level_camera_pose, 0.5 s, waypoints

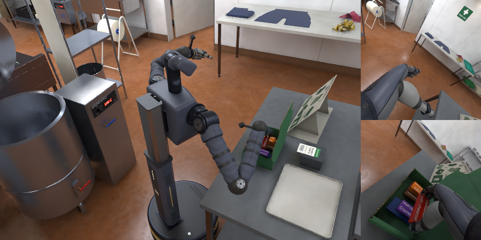R 375 1150 1165, 8 100 -1, 49 -3 87, 85, tips 15 -3 125, 21 97 125, 4 98 125, -12 98 121, -27 94 107. L 113 862 1707, 88 46 12, 23 -19 -95, 96, tips 15 12 123, 21 -106 124, 4 -106 125, -13 -107 122, -28 -104 102. Base. Camera 2104, -5 63 77, 100 8 0
R594787541508600499549497587085t500500500i500500500m500500500r500500500l500500500 L528716677588546512523481405096t500500500i500500500m500500500r500500500l500500500 B500500500

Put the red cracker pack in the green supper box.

R596787546508600499553496585070t499515501i500492501m500496500r500497500l500501500
